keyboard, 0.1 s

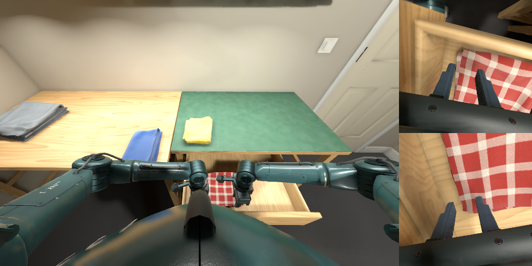R 162 630 211, 0 99 -12, 1 12 99, 34. L -10 631 210, -1 99 -13, 1 13 99, 34. Base. Head 0 45. Camera 1315, 0 71 71, 100 0 0

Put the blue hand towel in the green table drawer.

R> r9 L> r9
